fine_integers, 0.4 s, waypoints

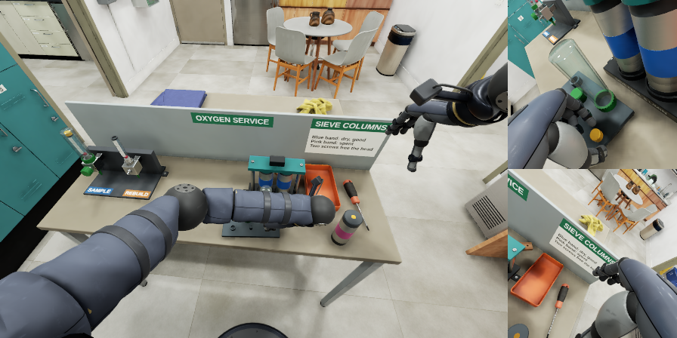R 504 -290 1203, 0 0 -100, 100 0 0, 96, tips 15 -12 123, 21 106 124, 4 106 125, -13 107 122, -28 104 102. L 472 -39 879, 10 -3 -99, -27 -96 0, 18, tips 15 -23 125, 15 -70 125, 7 -43 74, -10 -40 66, -21 -39 59. Base. Camera 129 6 1515, 67 5 -74, 8 -100 0
50366,-28982,120257,-22212,-22212,7,9600,1495,-1203,12307,2111,10564,12424,395,10633,12533,-1254,10668,12163,-2815,10435,10223,47152,-3851,87946,30942,-4310,1667,1799,1477,-2345,12480,1524,-6967,12534,655,-4321,7407,-971,-4023,6595,-2138,-3909,5947,0,0,0

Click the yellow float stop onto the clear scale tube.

50375,-28967,120245,-22210,-22214,8,9600,1492,-1201,12307,2112,10562,12425,393,10631,12533,-1256,10666,12164,-2816,10434,10224,47140,-3862,87938,30942,-4310,1661,448,1487,-3408,12483,1533,-6136,12542,651,-4316,7411,-974,-4037,6600,-2118,-3907,5950,-17,0,1
